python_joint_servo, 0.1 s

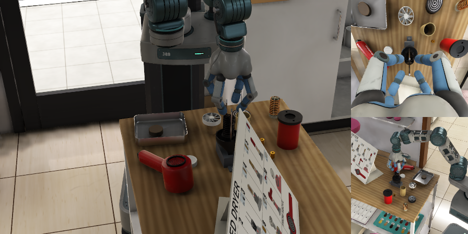R joints 3 -26 31 80 -1 69 -34, 634 161 175, -1 0 -100, 55 84 0, 44, tips 0 -32 157, 31 0 157, 0 31 157, -31 0 157. Torso joints 587. Base. Camera 1844 56 901, -84 -2 -53, -1 100 -3
arm.servo_j([0.060, -0.452, 0.536, 1.403, -0.009, 1.211, -0.589])
arm.gripper.move(0.044)
arm.move_thumb(0.000, -0.032, 0.157)
arm.move_index(0.031, 0.000, 0.157)
arm.move_middle(0.000, 0.031, 0.157)
arm.move_ring(-0.031, 0.000, 0.157)
torso.move(0.587)
base.move(0.000, 0.000, 0.000)

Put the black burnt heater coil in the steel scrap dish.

arm.servo_j([0.071, -0.470, 0.569, 1.467, 0.002, 1.106, -0.595])
arm.gripper.move(0.036)
arm.move_thumb(0.000, -0.027, 0.157)
arm.move_index(0.027, 0.000, 0.157)
arm.move_middle(0.000, 0.027, 0.157)
arm.move_ring(-0.027, 0.000, 0.157)
